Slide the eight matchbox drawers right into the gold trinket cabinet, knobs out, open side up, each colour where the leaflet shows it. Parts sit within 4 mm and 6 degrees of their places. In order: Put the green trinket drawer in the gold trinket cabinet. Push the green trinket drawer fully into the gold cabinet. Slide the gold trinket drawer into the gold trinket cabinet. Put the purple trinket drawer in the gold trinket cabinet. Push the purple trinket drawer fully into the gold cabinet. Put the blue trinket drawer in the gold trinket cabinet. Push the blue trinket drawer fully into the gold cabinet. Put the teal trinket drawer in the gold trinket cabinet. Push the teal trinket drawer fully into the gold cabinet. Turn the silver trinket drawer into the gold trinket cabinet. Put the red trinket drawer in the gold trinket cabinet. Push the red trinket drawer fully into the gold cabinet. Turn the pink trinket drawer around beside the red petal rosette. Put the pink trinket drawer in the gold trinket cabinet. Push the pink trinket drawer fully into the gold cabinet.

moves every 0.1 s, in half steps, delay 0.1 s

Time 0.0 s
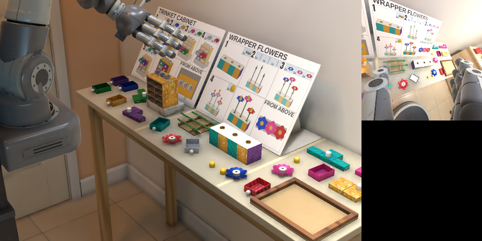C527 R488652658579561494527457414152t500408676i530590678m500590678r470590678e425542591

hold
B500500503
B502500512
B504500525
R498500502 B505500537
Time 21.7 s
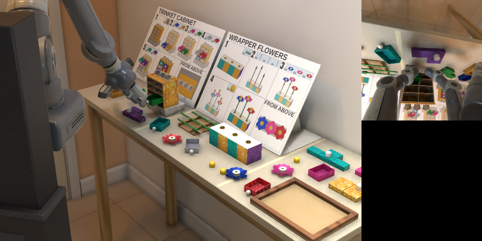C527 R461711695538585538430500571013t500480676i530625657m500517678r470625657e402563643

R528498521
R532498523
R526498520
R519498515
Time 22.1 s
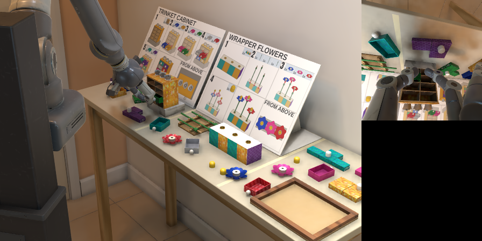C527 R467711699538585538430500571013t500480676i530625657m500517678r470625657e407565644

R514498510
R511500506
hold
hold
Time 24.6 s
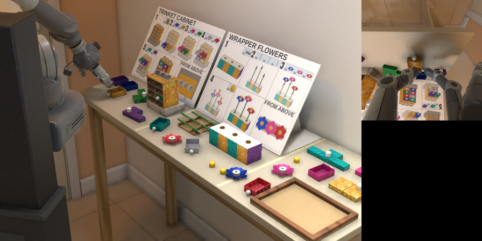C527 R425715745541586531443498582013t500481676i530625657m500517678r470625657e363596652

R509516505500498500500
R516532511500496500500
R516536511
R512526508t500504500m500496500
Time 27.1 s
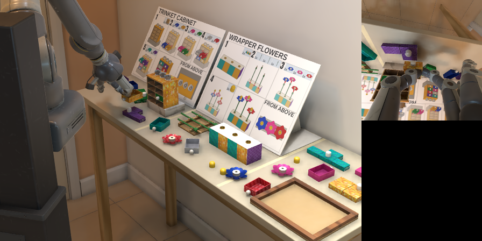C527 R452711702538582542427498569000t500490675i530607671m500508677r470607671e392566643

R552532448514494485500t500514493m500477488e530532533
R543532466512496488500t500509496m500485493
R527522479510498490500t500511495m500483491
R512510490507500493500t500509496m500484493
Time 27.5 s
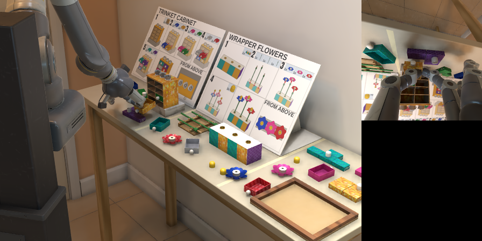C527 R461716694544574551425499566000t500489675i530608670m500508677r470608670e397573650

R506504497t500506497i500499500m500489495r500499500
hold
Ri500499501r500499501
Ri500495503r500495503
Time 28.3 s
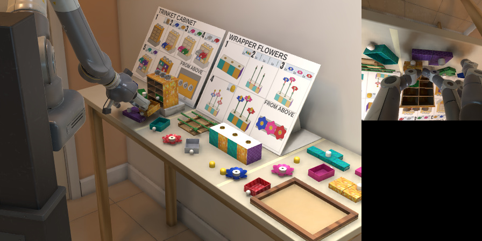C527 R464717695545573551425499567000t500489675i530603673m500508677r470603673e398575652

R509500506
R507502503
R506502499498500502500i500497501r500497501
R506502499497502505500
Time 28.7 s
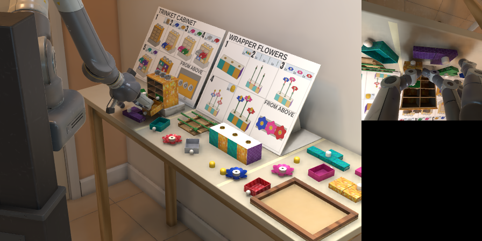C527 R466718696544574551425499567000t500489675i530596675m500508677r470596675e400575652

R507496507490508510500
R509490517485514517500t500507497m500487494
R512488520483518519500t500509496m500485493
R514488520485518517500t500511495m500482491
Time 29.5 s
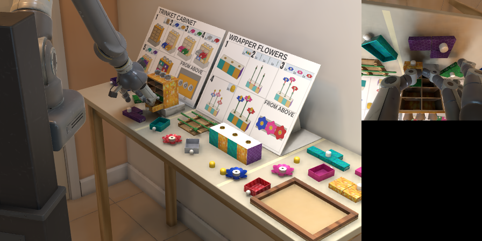C527 R470715701538586534436498577000t500489675i530595676m500508677r470595676e407569648

R503500504i500499501r500499501
Rm500489495
R500500500
hold
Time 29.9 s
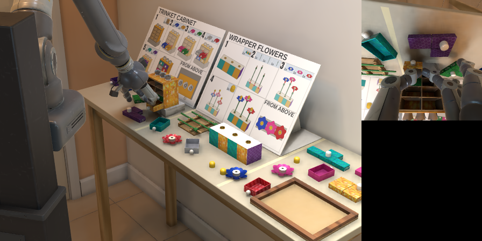C527 R470715701538586534436498577000t500489675i530594677m500508677r470594677e407569648

Rt500505498m500492496
R500498500t500502499m500497499
Rt500499500m500501500
R500498500t500498500m500502500
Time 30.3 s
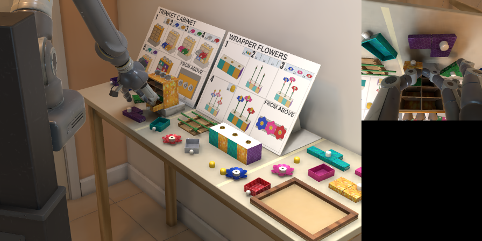C527 R470715701538586534436498577000t500488675i530594677m500509678r470594677e407569648

R500498500t500496500m500503500
R500496500t500495500m500504500
R500496498t500494500i500515492m500506500r500515492
R495492497i500519489r500522487
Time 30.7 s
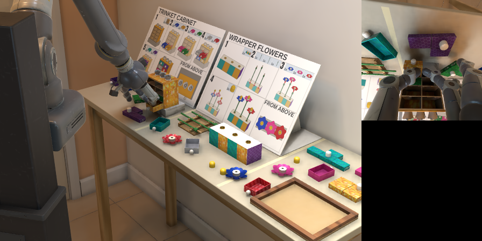C527 R470714701538586534436498577005t500484675i530594677m500513678r470595677e407568647

R493488495i500519489r500522486
R489482494500498500500i500516489r500515489
R486478488i500512491r500510492
R481484483500496498500r500506495
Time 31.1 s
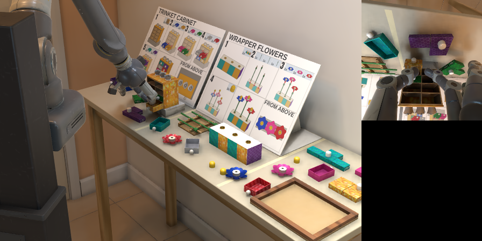C527 R467711700538586535435498576013t500481675i530620661m500517678r470620660e405565644

R476496480500496498500i500505496r500504497
R472508479500494498500r500502498
R474516478500494498500
R479524483500494498500
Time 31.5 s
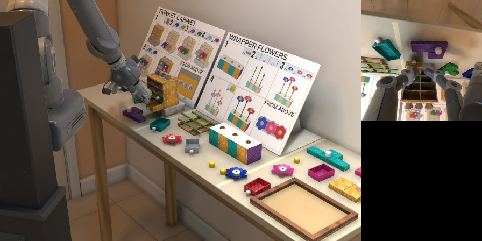C527 R462712695538585536432499573013t500481675i530624657m500517678r470622659e401564643

R486530488500494498500r500504496
R497526496r500505496
R507518503500498500500
R516508511
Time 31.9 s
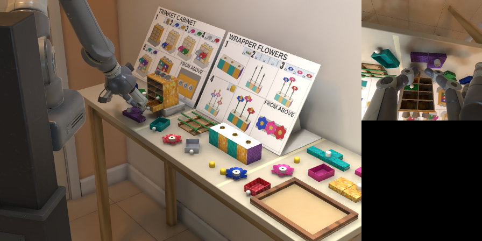C527 R461717694538585537430500571013t500481675i530624657m500517678r470624658e401568647

R524500518r500501499
R526498520
R528498519
R524498518
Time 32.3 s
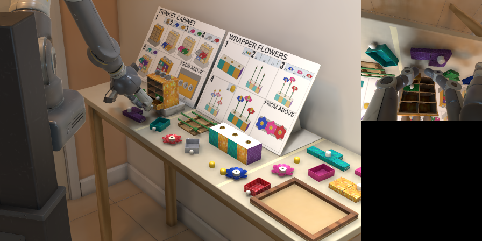C527 R465717698537585538429500571013t500481675i530624657m500517678r470625657e406569648

R521498515
R514498510
R509500506
hold
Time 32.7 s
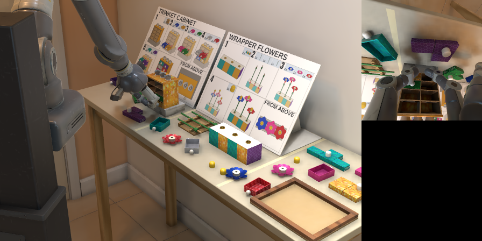C527 R469717701537585537429500571013t500481675i530624657m500517678r470625657e409570648

hold
hold
R485492497
R467486498
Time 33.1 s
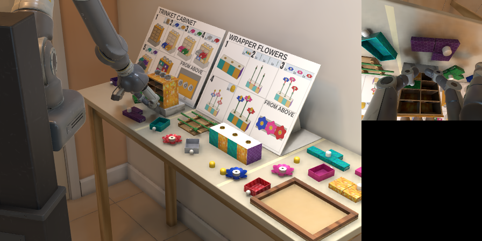C527 R468716701537585537429500571013t500481675i530624657m500517678r470625657e408569648

R450484525500504500500
R441488555500506500500
R439492582500508500500
R443496591500510500500
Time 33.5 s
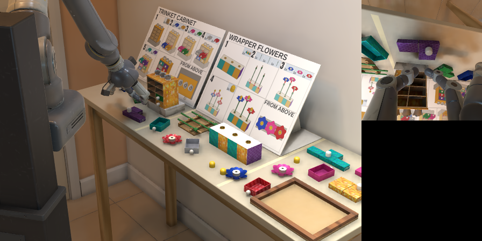C527 R458714708538585537432499573013t500481675i530624657m500517678r470625657e393571648

R448496597500510500500
R450498596500510500500
R450498596502510500500
R448496597502508500500
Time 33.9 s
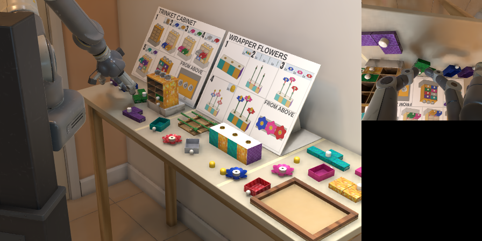C527 R445713732541585533439499579013t500481675i530624657m500517678r470625657e379583652

R450496596500508500500
R452498596502510500500e461576521
R452498598502510500500e469584522
R450498596502508500500e488582524
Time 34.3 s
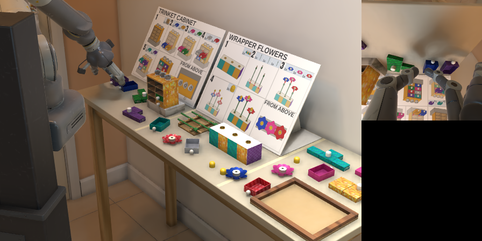C527 R434712753543585530445499583013t500481675i530625657m500517678r470625657e371599657

R455500591502506500500
R462504584502506500500
R473510566504504497500
R484512548505500495500
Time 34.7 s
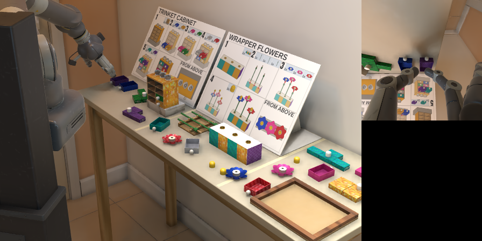C527 R426713769545585528449499586013t500481675i530625657m500517678r470625657e374617662

R492506526506498497500
hold
hold
hold
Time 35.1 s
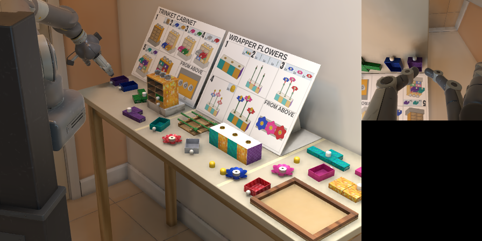C527 R424714774547583530449498586013t500481675i530625657m500517678r470625657e374621663

hold
R500500500
R505508503500500498500
R514524512502498498500
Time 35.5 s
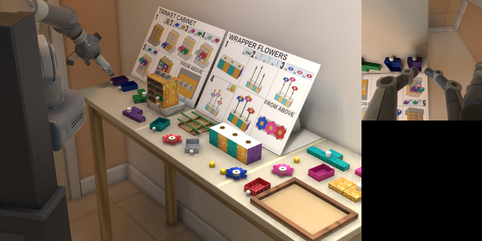C527 R425716775548583530449498586013t500481675i530625657m500517678r470625657e375621663

R521534515502496498500
R518534511
R511524506t500504500m500496500
R507516503
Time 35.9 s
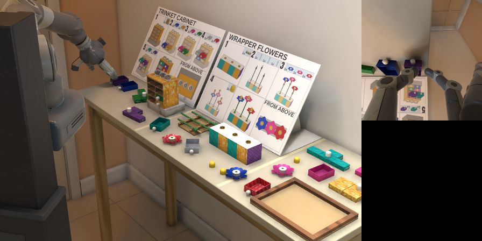C527 R428722777548582531447499585010t500482675i530625657m500515678r470625657e379628665

R505508503m500496500
R502504502t500504500m500496500
Rt500504500m500496500
Rm500496500
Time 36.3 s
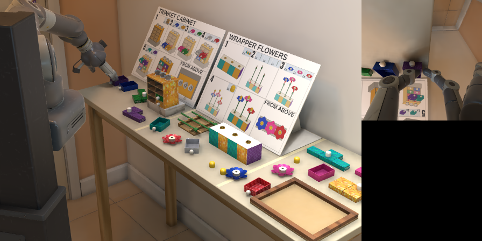C527 R429723777548582531447498585002t500486675i530625657m500511678r470625657e380629665

R500500500t500504500m500495500
Rt500504500
R500492498t500505498i500498502m500492496r500498502
R495476497t500511494i500495505m500481490r500494505
R495456485t500517491i500493506m500473484r500493506
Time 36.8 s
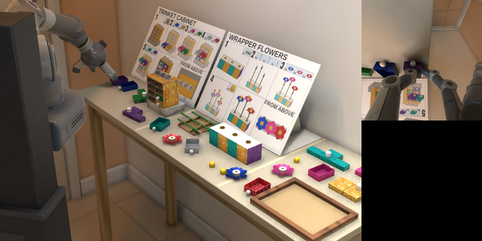C527 R428721777548582531447498585000t500489675i530623659m500508678r470623659e379627665

R499440462502498500500i500492506r500492506
R508442440500496500500i500492506m500473485r500492506
R517458424500492500500t500516492i500492506r500492506
R526474416500490500500i500492505r500492505
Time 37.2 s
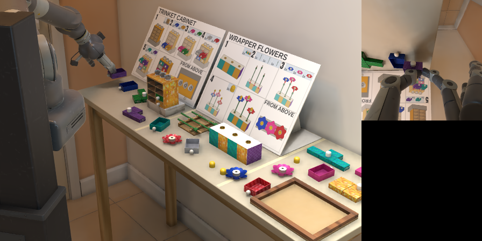C527 R430710765546582534444497583000t500489675i530613666m500508677r470613666e370606659

R530480407498490500500i500492505r500492505
R533482401498492498500i500492505r500492505
R532486397498492498500i500492505r500492505
R532486397498492500500
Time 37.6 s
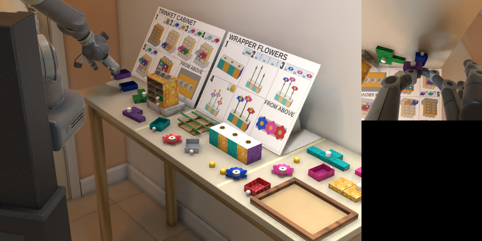C527 R437706744544582538437497578000t500489675i530603673m500508677r470603673e370586651

R534484396498492500500
R537484398498492500500
R535486398498492500500
R537486398500492498500
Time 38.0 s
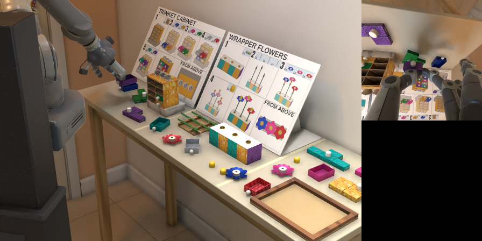C527 R444702722541582541432497573000t500489675i530600675m500508677r470600675e378570643

R535486398505490493500
R537488400510490486500e509470472
R542492407511492484500e510484486
R551494422512496486500e514496501
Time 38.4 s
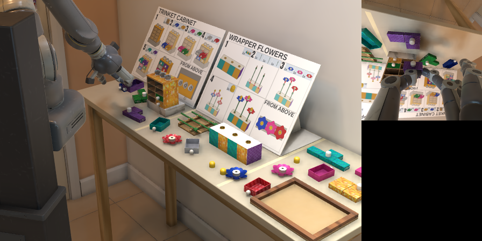C527 R453699700544575549426499568000t500489675i530600675m500508677r470600675e382562637

R550500452512498488500e513512518
R541508481510500490500e507526527
R524506498e501520518
R508502501502500498500
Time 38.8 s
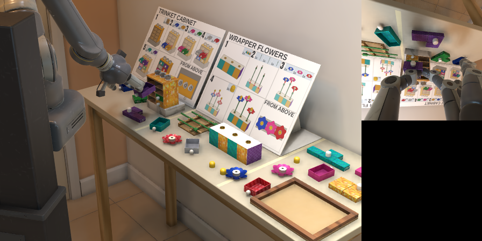C527 R461700694548569555426499567000t500489675i530600675m500508677r470600675e385565641

hold
R500500498
R502500500
R509500505
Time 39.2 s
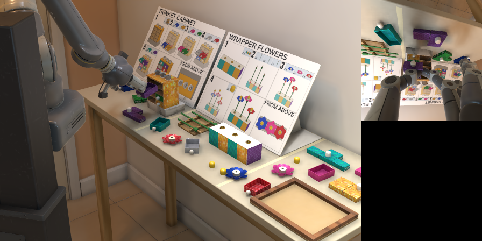C527 R462700694548568555426499567000t500489675i530600675m500508677r470600675e385565641

R516500507500498498500
R518500509
R514500510
R509500506
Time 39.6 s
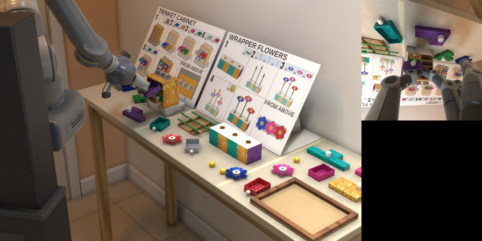C527 R465700696548568555425499566000t500489675i530600675m500508677r470600675e387566642

R506502501
R506504499498500502500
R506502501497502505500
R508496509490508512500
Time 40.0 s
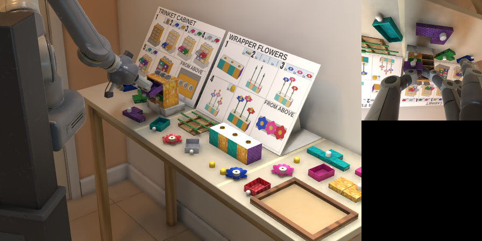C527 R466700696547569554425499566000t500490675i530600675m500508677r470600675e389565643

R509490515483514517500
R511488518483518519500
R514488520485518517500
R511492516490512512500
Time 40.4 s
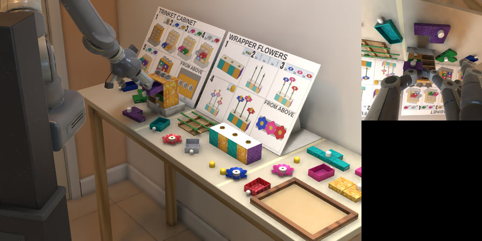C527 R468699699544579542433498574000t500490675i530600675m500508677r470600675e395560639

R510496508497504505500
R507498505
R505500503
R502500502
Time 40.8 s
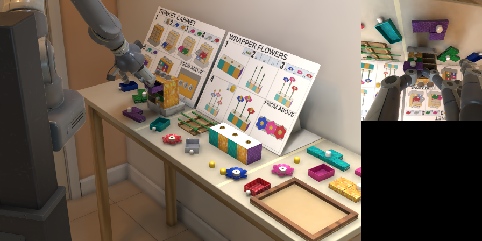C527 R470698701543582538435498576000t500490675i530600675m500508677r470600675e398559638

hold
hold
Rt500508497m500486494
R500498500t500501500m500499500
R500496500t500499500m500501500
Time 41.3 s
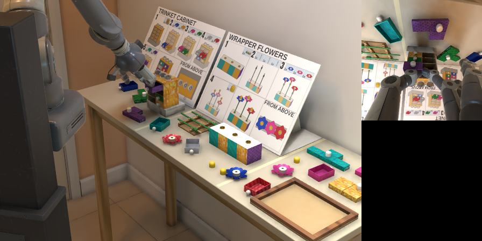C527 R470698701543582538435498576000t500489675i530600675m500508678r470600675e398559638

Rt500497499m500502499
R500498500t500496499m500503499
R500496498t500494500i500507496m500506500r500507496
R495494495t500494501i500514491m500507501r500514491
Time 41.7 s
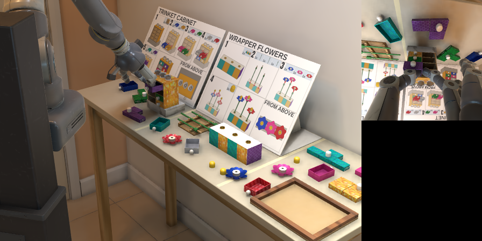C527 R470697701543582538435498576002t500486674i530600675m500512677r470600675e398559638

R492490491t500496501i500514491m500505501r500519487
R490482490i500513490
R486478490498498500500i500512490r500511491
R479484485498496500500i500510492r500507494
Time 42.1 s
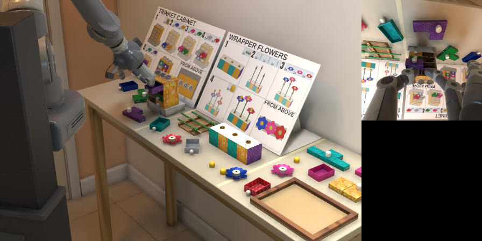C527 R468694699543582538435498576012t500481675i530616664m500517678r470618662e396556634

R476496480496494503500
R474508478496494503500
R476516478496494503500
R479522483496494503500
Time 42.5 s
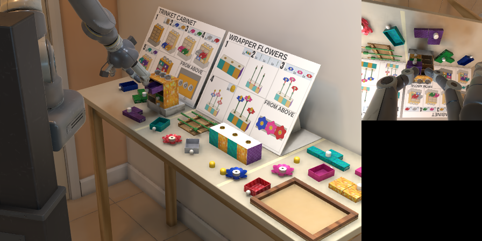C527 R462694694539584538431499573012t500481675i530624657m500517678r470624658e396554631

R488528488496494503500
R497526496
R507518505498498500500
R517506513
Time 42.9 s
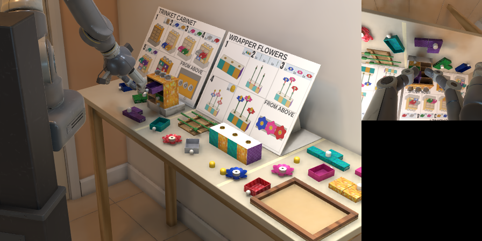C527 R460699693537585538429500571012t500481675i530624657m500517678r470624657e397556634

R526500518
R530498521
R530498523
R526498520
